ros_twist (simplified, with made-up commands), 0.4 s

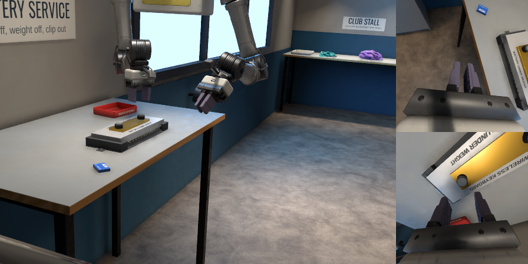R 340 10 126, 0 0 -100, 88 -48 0, 50. L 494 302 156, 64 -31 -70, -44 -90 0, 12. Base. Camera 1730 688 442, -92 -29 -27, -32 95 5

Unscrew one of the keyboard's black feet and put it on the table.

right_twist: {linear: {x: 0.000, y: 0.000, z: 0.000}, angular: {x: 0.00, y: 0.00, z: 0.00}}
right_gripper: {position: 0.050}
left_twist: {linear: {x: 0.000, y: 0.000, z: 0.000}, angular: {x: 0.00, y: 0.00, z: 0.00}}
left_gripper: {position: 0.012}
cmd_vel: {linear: {x: 0.254, y: -0.019}, angular: {z: 0.049}}
